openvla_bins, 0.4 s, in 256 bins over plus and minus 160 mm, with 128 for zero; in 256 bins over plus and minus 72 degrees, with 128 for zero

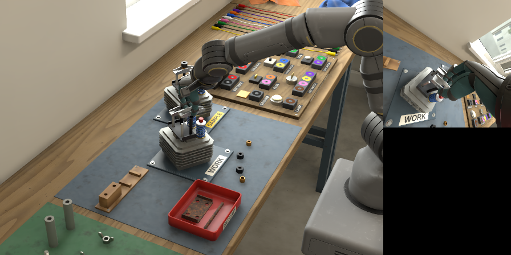R -3 -44 1378, 4 80 59, -50 -50 71, 15, tips 12 25 104, 18 52 105, 3 52 105. Base. Camera 887, 2 -83 -55

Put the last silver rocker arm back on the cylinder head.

128 133 132 128 128 128 1 128 128 128 128 128 128 128 128 128 128 128 128
